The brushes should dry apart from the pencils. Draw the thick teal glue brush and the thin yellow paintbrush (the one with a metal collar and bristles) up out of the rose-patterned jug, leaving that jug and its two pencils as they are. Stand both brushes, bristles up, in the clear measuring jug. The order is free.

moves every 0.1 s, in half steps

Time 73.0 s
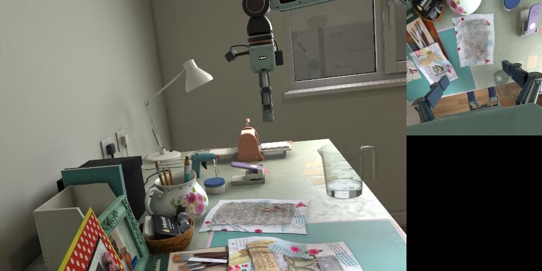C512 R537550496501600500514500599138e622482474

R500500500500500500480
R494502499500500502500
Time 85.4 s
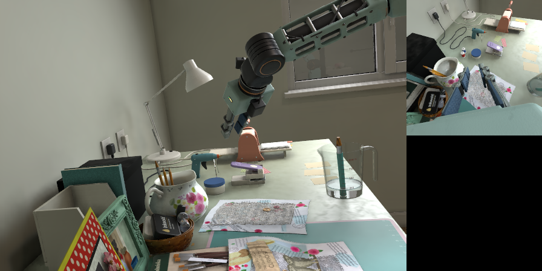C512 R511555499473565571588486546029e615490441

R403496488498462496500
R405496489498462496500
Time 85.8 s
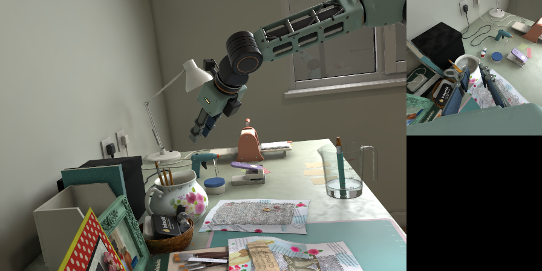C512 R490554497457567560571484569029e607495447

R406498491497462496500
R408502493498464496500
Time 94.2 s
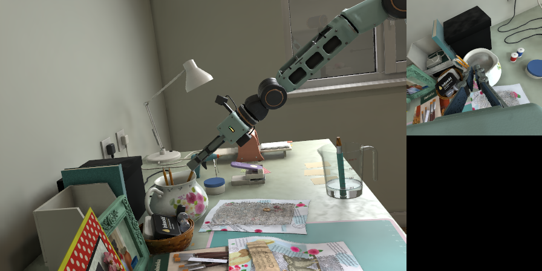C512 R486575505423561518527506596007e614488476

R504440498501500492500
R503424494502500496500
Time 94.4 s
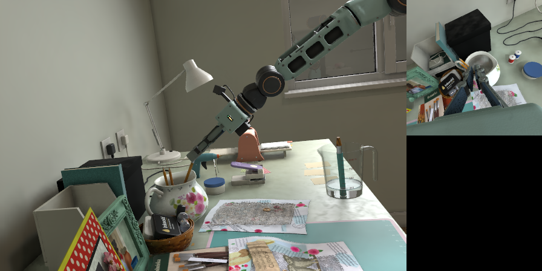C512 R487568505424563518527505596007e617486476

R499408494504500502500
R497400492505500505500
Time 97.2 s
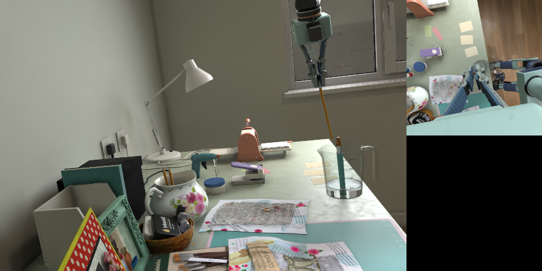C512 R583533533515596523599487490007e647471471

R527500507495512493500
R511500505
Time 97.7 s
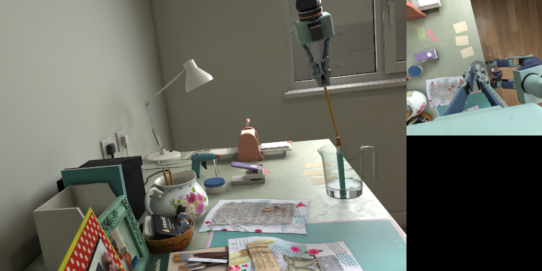C512 R586533534518596521598484486007e646471471

R500502500
R500510500
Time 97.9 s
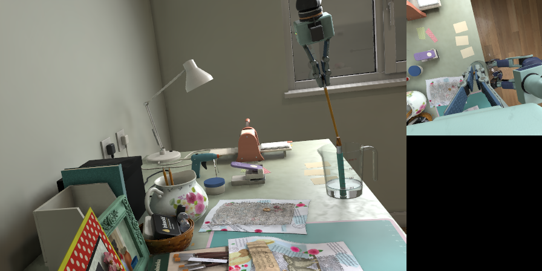C512 R586534534518596521598484486007e646471471

R500524500
R500546500
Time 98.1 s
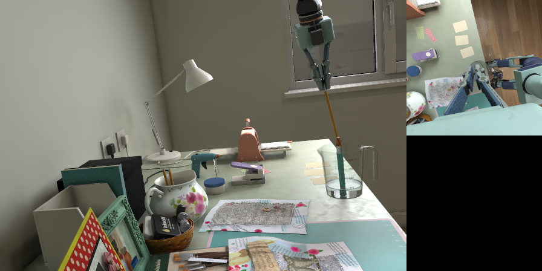C512 R586537534518596521598484486007e647471471

R498566500502500500500
R498580502
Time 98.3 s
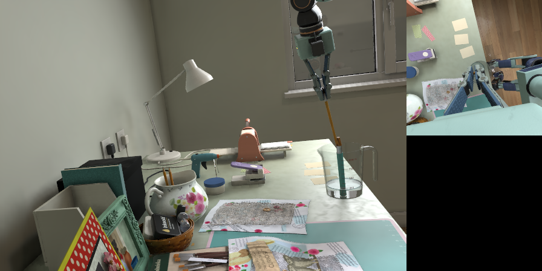C512 R586546534519596522598484486007e646471471

R500584502
R500586500500500500500
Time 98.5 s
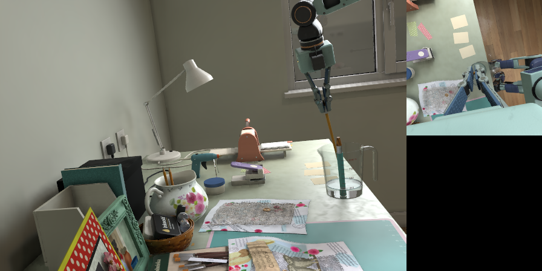C512 R586555534519596522598484486007e645472471

R500586500
R500572500
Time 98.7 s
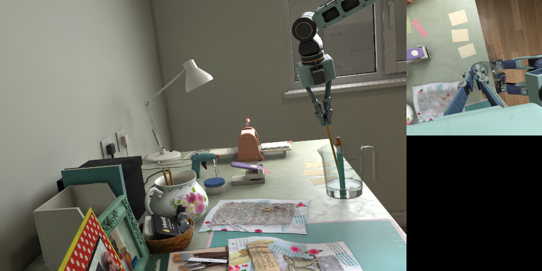C512 R586564534519596522598483486007e643472472

R500554500502500500500
R500540500
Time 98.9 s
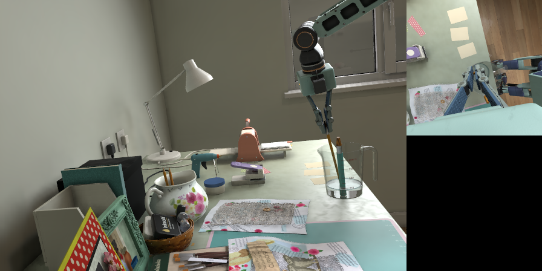C512 R586570534519595523598483486007e641473472

R500532500
R500524500
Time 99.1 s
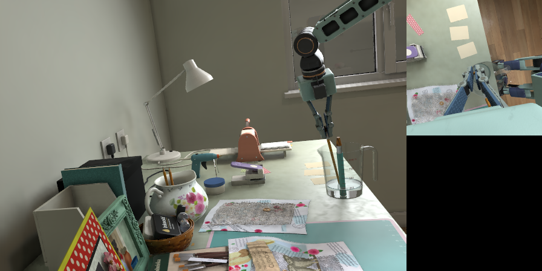C512 R586573534519595523598483486007e640473472

R500518498
R500510500
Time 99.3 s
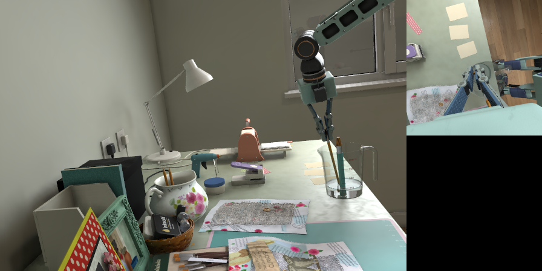C512 R586575534519595523598484486007e639474472

R500504500500500500523
hold
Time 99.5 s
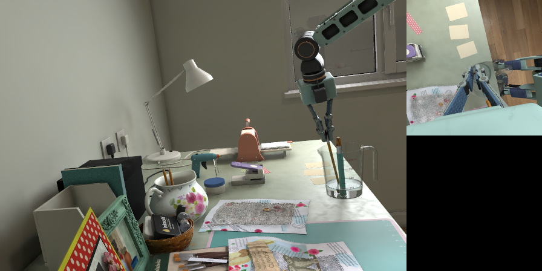C512 R586575534519595523598484486012e639474472

hold
hold
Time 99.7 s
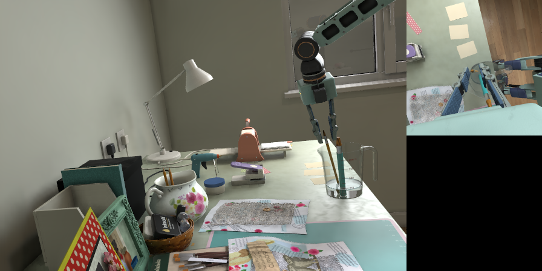C512 R586575534519595523598484486030e639474472

hold
hold
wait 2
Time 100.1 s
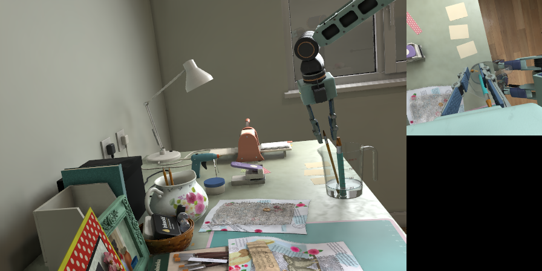C512 R586575534519595523598484486030e639474472

R498486502
R497470506
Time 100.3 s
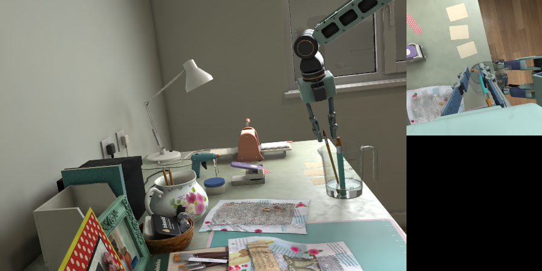C512 R585573534519595523598484486030e639474472

R495450509
R489432511500500500536
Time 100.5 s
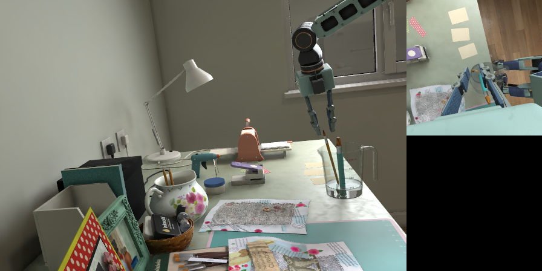C512 R585567536519596523598484486030e640473472

R471422505
R454426495500500500540
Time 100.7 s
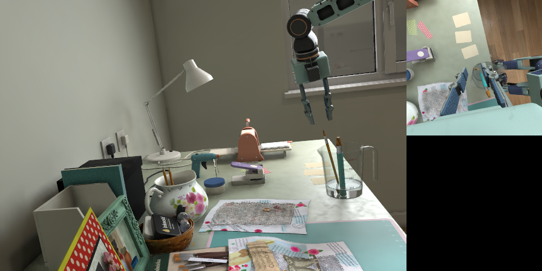C512 R581558536519596523598484486047e640473472

R439440485500500500540
R434452478500500500540
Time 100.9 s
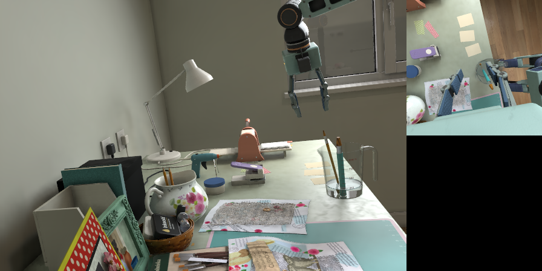C512 R574551534519596522598484486075e637475472

R448468480500500498540
R467482488500500498540
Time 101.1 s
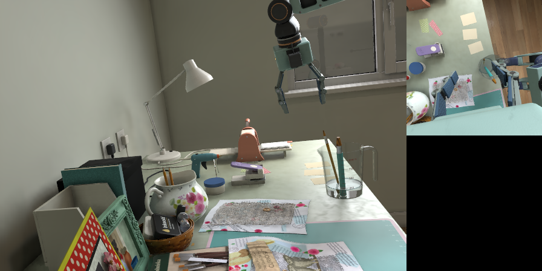C512 R569548532520595523598483486103e633476473

R484492496500500500540
R494498499500498502528
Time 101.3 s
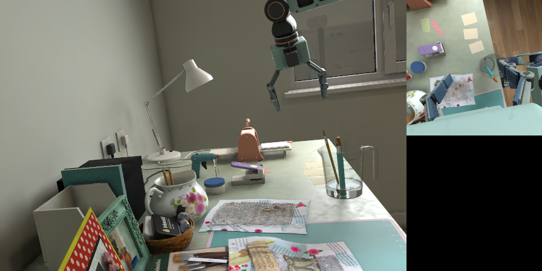C512 R568548532519595523598484486131e631477473

hold
R502502500500500500500
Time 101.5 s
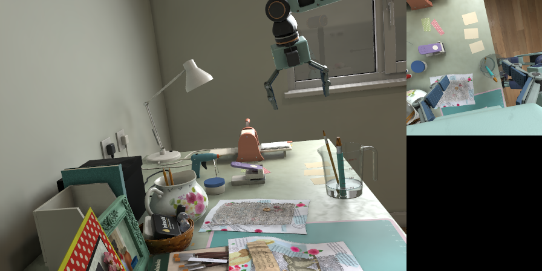C512 R568548532519596523598484487138e631477473

R500502500
hold
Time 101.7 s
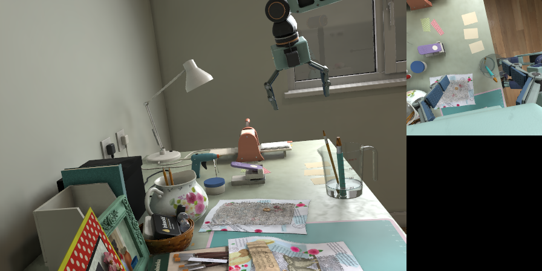C512 R568548532519596523598484486138e631477473

hold
hold
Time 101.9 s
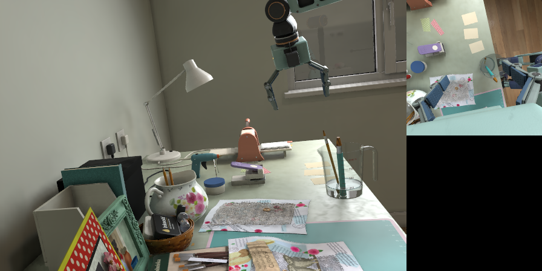C512 R568548532519596523598484486138e631477473

hold
hold
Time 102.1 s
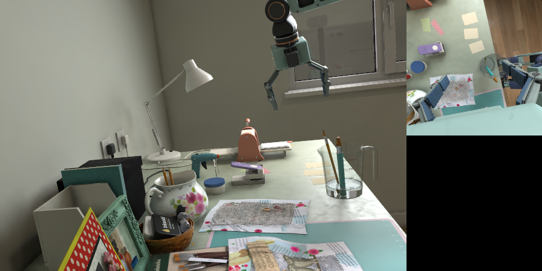C512 R568548532519596523598484486138e631477473

hold
hold
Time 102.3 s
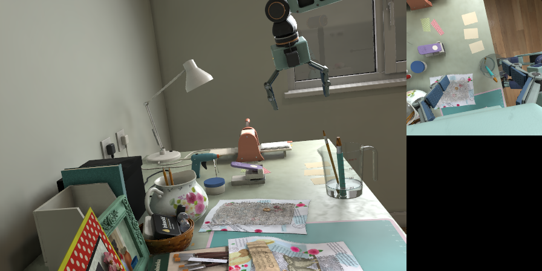C512 R568548532519596523598484486138e631477473

done
